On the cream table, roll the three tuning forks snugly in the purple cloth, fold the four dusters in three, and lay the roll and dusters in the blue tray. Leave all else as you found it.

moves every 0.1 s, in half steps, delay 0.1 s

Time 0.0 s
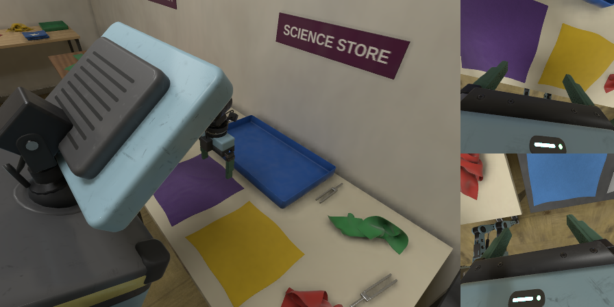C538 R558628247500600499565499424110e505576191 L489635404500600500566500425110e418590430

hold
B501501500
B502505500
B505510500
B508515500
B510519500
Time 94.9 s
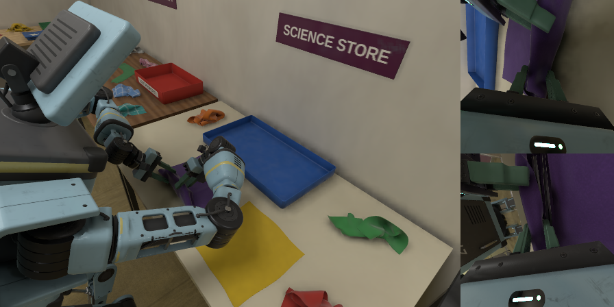C538 R455672414429568480557571542024e493633349 L445672432571568519443571458032e368622487

L500500500500500500495
hold
L500500500500500500495
hold
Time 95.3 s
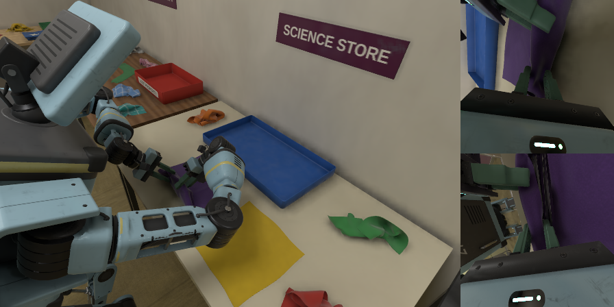C538 R455672414430568480557571542024e493633349 L445672432571568519443571458022e368621487

L500500500500500500495
hold
L500500500500500500495
hold
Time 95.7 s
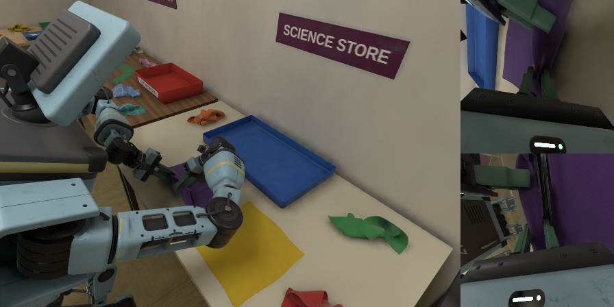C538 R455672414430568480557571542024e493633349 L445672432571568519443571458013e368621487

L500500500500500500496
hold
L497502499501502502497
L497502499501502502500
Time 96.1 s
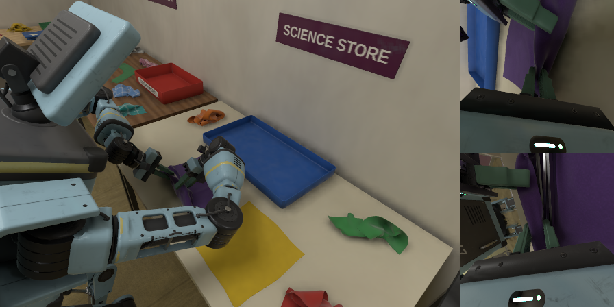C538 R455672414429568480557571542024e493633349 L446672433571568520444571458010e368622487

L497502497501502502497
hold
hold
hold
L500500500500500500500
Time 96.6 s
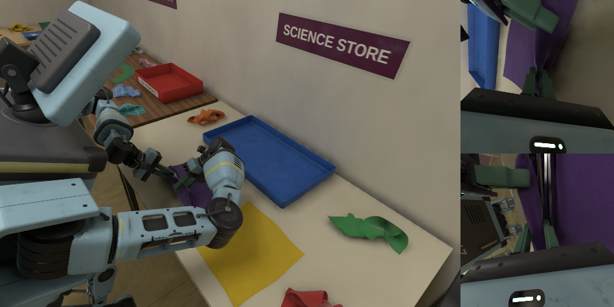C538 R455672414429568480556571542024e493633348 L446672433571568520444571458009e368622487

hold
hold
hold
L499502498501502502527
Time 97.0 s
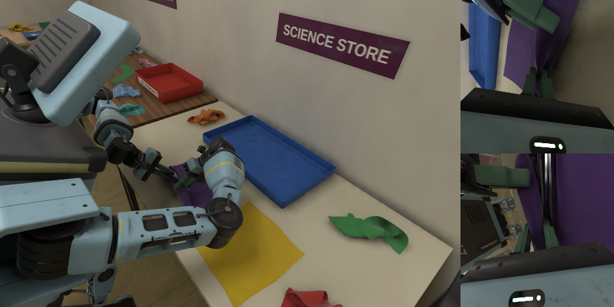C538 R455672414429568480557571542024e493633348 L446672433571567520445572457009e367622487

hold
hold
hold
hold
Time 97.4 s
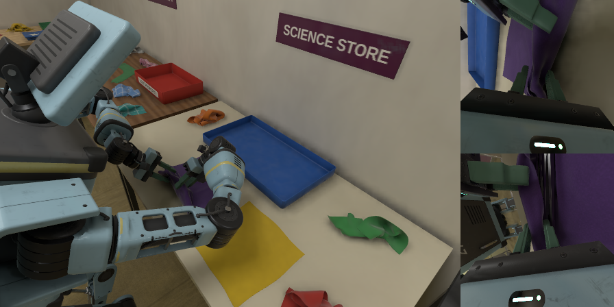C538 R455672414429568480557571542024e493633349 L446672433571568520444571457036e368622487

hold
hold
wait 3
R500500500501500497500 L489490489498504501500
R503500501502500495500 L481480477498506501503
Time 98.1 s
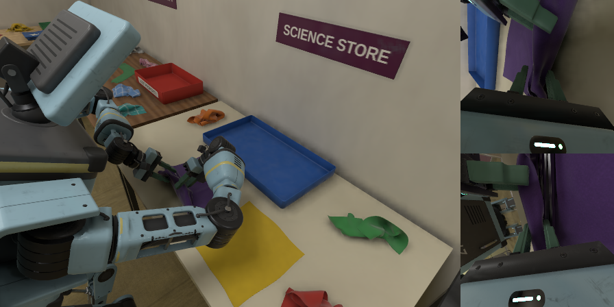C538 R455672414430568480557571542024e493633348 L445672432571568520444571458036e367621487

R503500501506500493500 L477474473496508500500
R500500500507500491500 L482474475493510498500
R500500500508500488500 L489478487492508501500
R501500502509502486500 L497482497490504508505
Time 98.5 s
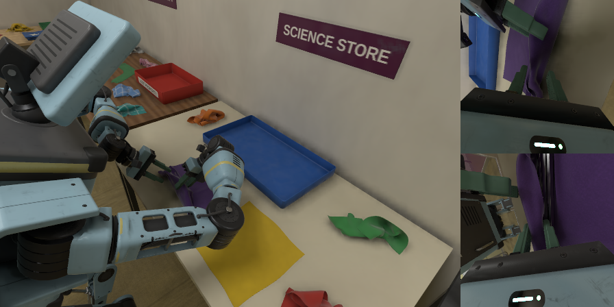C538 R455672415434573483561565545024e494632347 L441666427572568512442570459039e365619488

R503500501513502482500 L503484503487502516500
R503500501516500479500 L507484506483500522500
R503500501519502476500 L507484508482500526500
R501500502520502475500 L508486510481500529504e502452506
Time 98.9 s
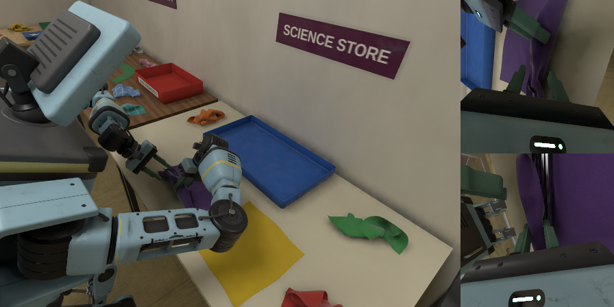C538 R456672415445583492570551550024e497630343 L442663428563577504433557452044e365612490

R501498502520502475500 L507490508478500528500
R501498502519502476500 L507490508478500528500
R501500502517502476500 L505494509480500527500
R503500501516502479500e508486488 L507496506481500524505
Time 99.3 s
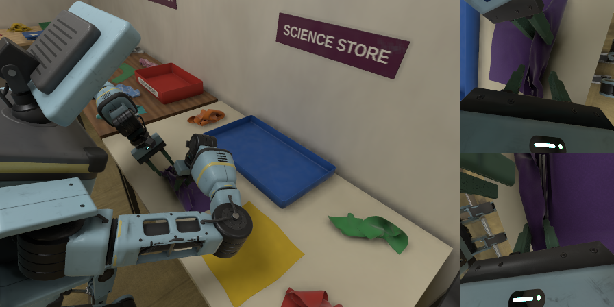C538 R456672415462592505578529555024e499628339 L443661430546588491423534445048e365605490

R503502501514502480500 L506502504483500524500
R500502500513502482500 L503508503485500523504
R500506500513504482500 L503514503484500521500
R500506500511504483500 L503516503486500518503
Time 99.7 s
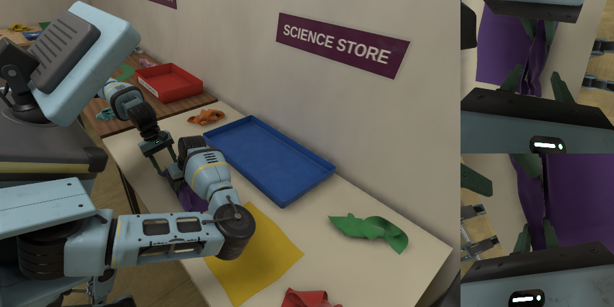C538 R456673415478596516583509555024e500626337 L444662431528593478419511442057e368605489

R500504500508502488500 L503516503489500515500
R500504500507502491500 L503514501492500512500
L500508500495500508500
hold
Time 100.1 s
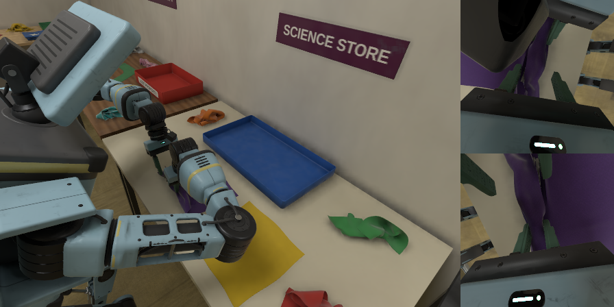C538 R456674415485597522584501554024e500626336 L445665431520594472419500442060e370608488

hold
hold
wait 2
R499500498
hold
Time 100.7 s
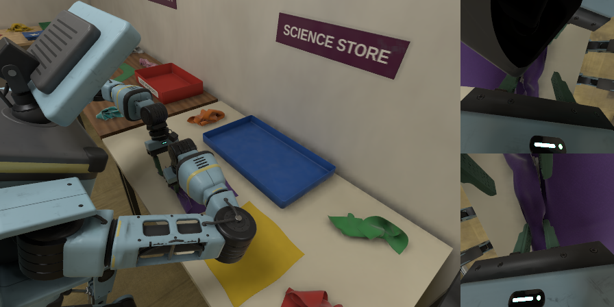C538 R456674415485597522584501554024e500626336 L445665431519594471419499442060e370608488

hold
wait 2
L502510499
L504520499502502499500
L506528498502504499500e506506498
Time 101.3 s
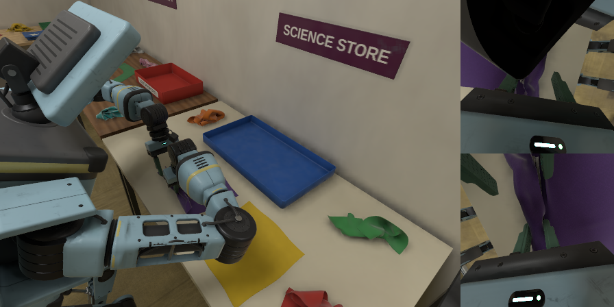C538 R456674415485597522584501554024e500626336 L445667431519594472418500443060e370609488

L506532498502504499503
L505532496
L505532496500504500500
L506526498
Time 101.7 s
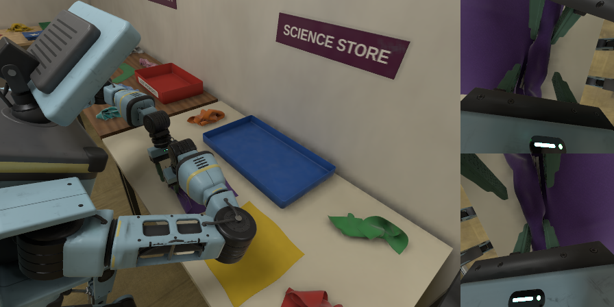C538 R456674415485597522584501554024e500626336 L447674430519594472416500445063e372611487

L504520499
hold
L500502500
L500500500
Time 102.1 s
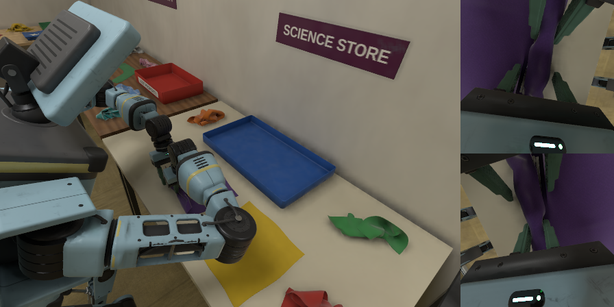C538 R456674415485597522584501554024e500626336 L447676430519594472416500445063e372613487

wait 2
L500502500
L500506500
L500508500
L500508500
L500508500
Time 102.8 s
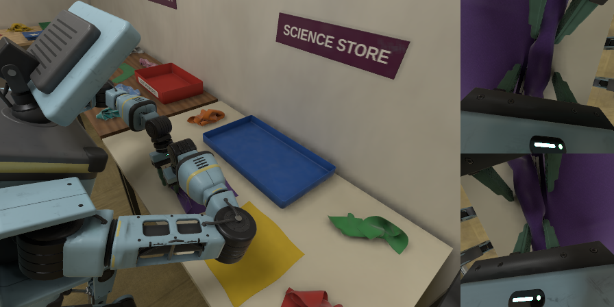C538 R456674415485597522584501554024e500626336 L447678430519594472416500445063e372614487

L500506500
L499504498
hold
hold
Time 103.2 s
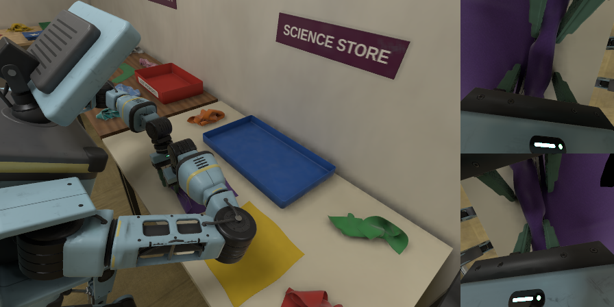C538 R456674415485597522584501554024e500626336 L447679430519594472416500445063e373614486

hold
L501500502500502500495
R500502500
L500500500
hold
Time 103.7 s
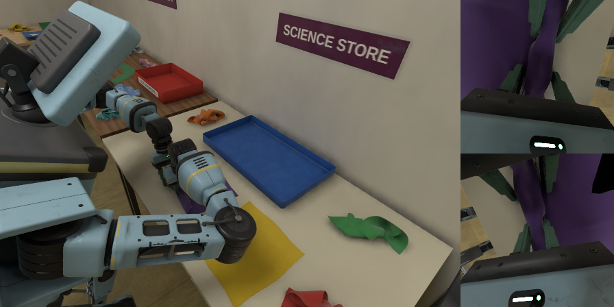C538 R456674415485597522584501554024e500626336 L447679430519594471416500446058e373614486

L500500500500500500495
R500502500
L500500500500500500495
R500504500
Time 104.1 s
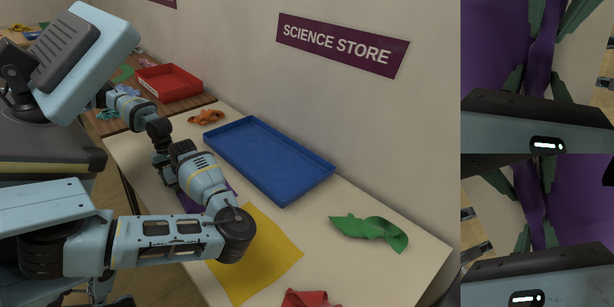C538 R456675415485597522584501554024e500627336 L447679430518594471416500446048e373614486

L500500500500500500495
R498504501
R501504502499500498500 L500500500500500500495
hold
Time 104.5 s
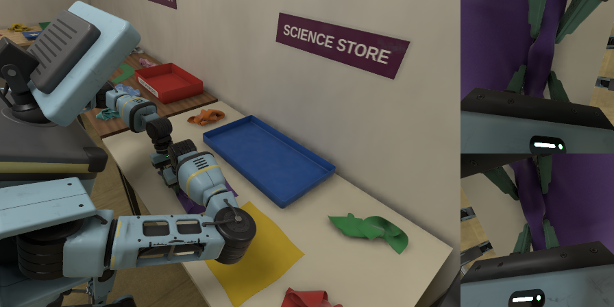C538 R456675415485597521584501554024e500627336 L447679430519594472416500446038e373614486

R500502500 L500500500500500500495
hold
L500500500500500500496
hold
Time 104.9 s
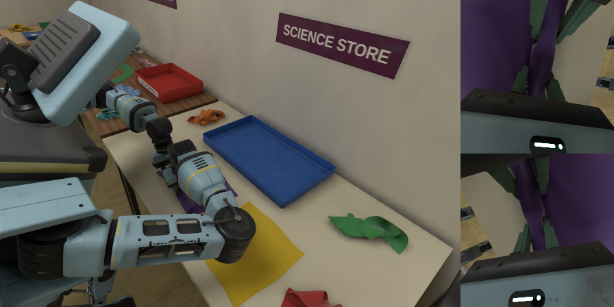C538 R456675415486597521584501554024e500627336 L447678430519594472416500446030e373614486

hold
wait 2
R500500500500500500500
hold
hold
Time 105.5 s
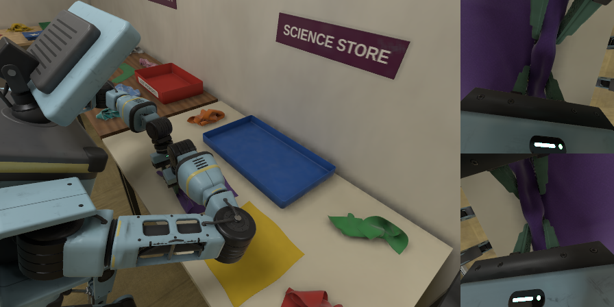C538 R456675415486597521584501554024e500627336 L447678430519594472416500446030e373614486

hold
R500500500
hold
hold
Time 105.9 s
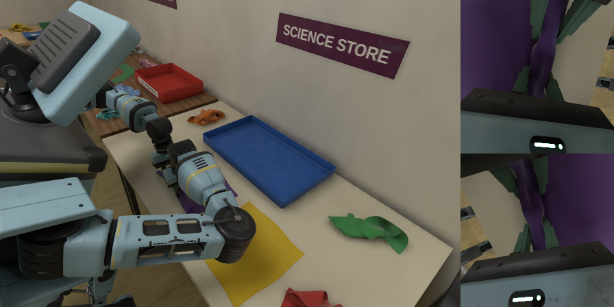C538 R456675415486597521584501554024e500627336 L447678430519594472416500446030e373614486

hold
R500500500500500500511
hold
hold
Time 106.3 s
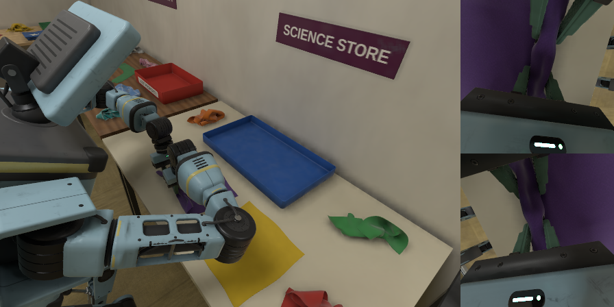C538 R456675415486597521584501554035e500627336 L447678430519594472416500446030e373614486

hold
hold
hold
hold
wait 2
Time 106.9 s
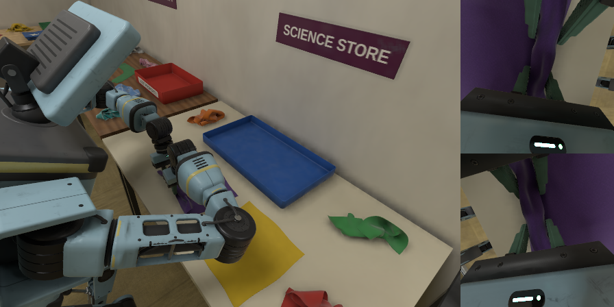C538 R456675415486597521584501554035e500627336 L447678430519594472416500446030e373614486

hold
R500502500
R500506500
R500510500
R501512502
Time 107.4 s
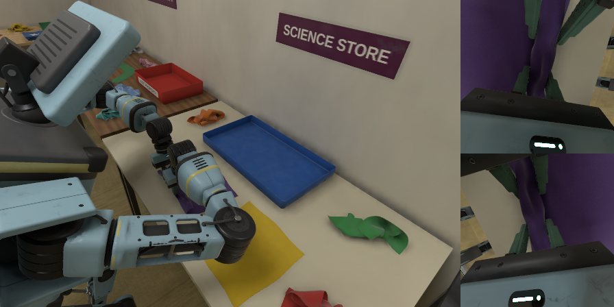C538 R456677415486597521584501554035e500627336 L447678430519594472416500446030e373614486

R501512502
R500510500
R502510499
hold
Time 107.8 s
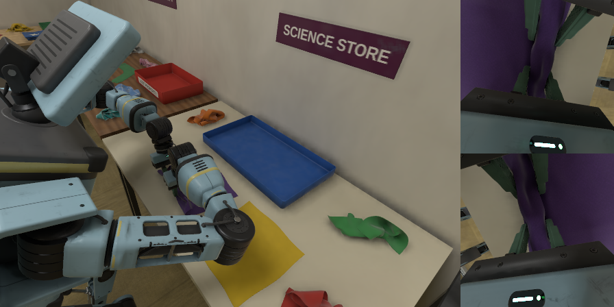C538 R456679415486597521584501554035e499628336 L447678430519594472416500446030e373614486

hold
hold
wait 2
R500500500500500500495 L500500500500500500495
hold
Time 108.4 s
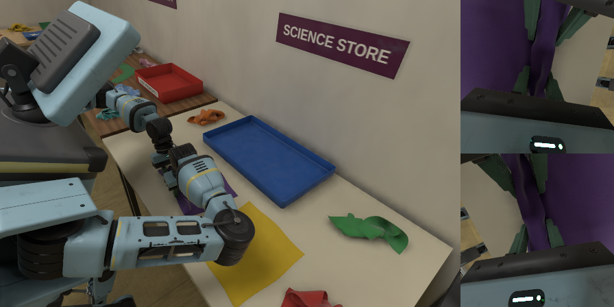C538 R456679415486597521584501554031e499629336 L447678430519594472416500446029e373614486

R500500500500500500495 L500500500500500500495
hold
R500500500500500500495 L500500500500500500504
hold
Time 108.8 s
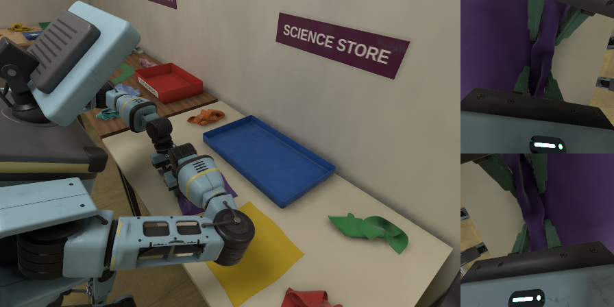C538 R456679415486597521584501554027e499629336 L447678430519594472416500446028e373614486

R500500500500500500495
hold
R500500500500500500504
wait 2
R500500500496500506500 L500500500498500505500
R500498500494500511500 L500498500494500511500
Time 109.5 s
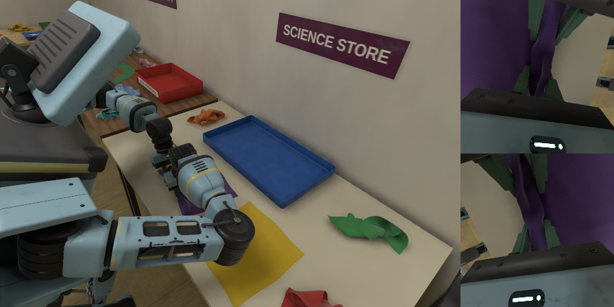C538 R456679415484597520584502555027e499629336 L447678430517594471416499446028e373614486

R501496502491500514500 L503496501491498514500
R501496502489500517500 L503494501489498517500
R501494502488500520500 L503494501490498519500
R501494502486500520500 L503494501488498520500
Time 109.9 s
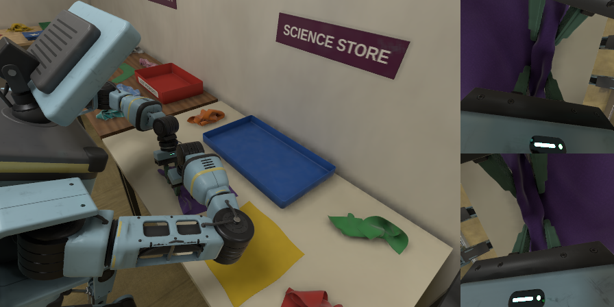C538 R456678416473595513582517554027e499629337 L447678430506593464417484446028e376615485

R501494502486498520500 L503494501488498520500
R501494502486498520500 L503494501488498520500
R502494499487500522500 L503494501486498520500
R503492501487500522500 L503494501486498520500
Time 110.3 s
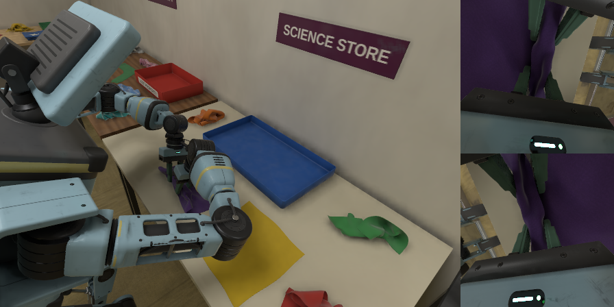C538 R457677416458591503578534553027e498630340 L447676431492589454422466448029e380617482

R503492501484500521500 L503494501486498520500
R503492501484500521500 L503492501488498520500e524504484
R503494501486500520500 L503494501488498520500e524500484
R503494501488500520500 L503494501488498520500
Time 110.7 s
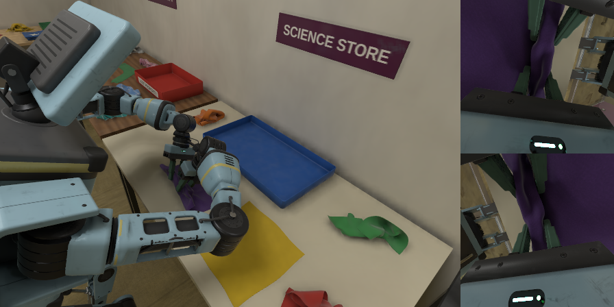C538 R457675416444583493571552548027e496631343 L448675431480581445428450452028e385618479

R503494501488500520500 L503494503486498520500
R503492501486500518500 L505494502488498520500
R503494501486498518500 L503494503488498520500
R503494501489498517500 L503494503490498519500
